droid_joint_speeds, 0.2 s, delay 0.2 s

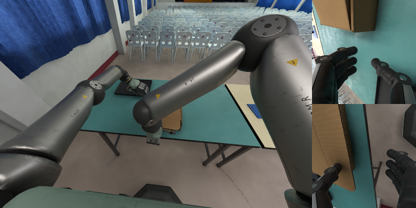R joints 117 -6 -114 119 -68 -6 37, 424 38 114, 36 -4 -93, -93 8 -36, 90, tips 0 -55 145, 23 52 147, 0 52 147, -23 53 147. L joints 86 12 -133 19 -22 79 53, 744 159 101, -5 -69 -72, 8 72 -69, 28, tips 0 24 145, 23 -22 146, 0 -22 147, -23 -22 147. Torso joints 661. Base. Head 6 46. Camera 136 9 629, 69 7 -72, 10 -99 0

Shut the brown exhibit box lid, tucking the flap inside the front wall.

[-0.16, -0.10, -0.20, -0.10, 0.11, -0.18, -0.01, 0.29, 0.000, 0.000, 0.000, 0.000, 0.000, 0.000, 0.000, 0.000, 0.000, 0.000, 0.000, 0.000, -0.01, -0.13, -0.01, 0.38, 0.16, -0.47, 0.24, 0.78, 0.000, 0.000, 0.000, 0.000, 0.000, 0.000, 0.000, 0.000, 0.000, 0.000, 0.000, 0.000, -0.001, 0.000, 0.000, 0.00, 0.00, 0.00]
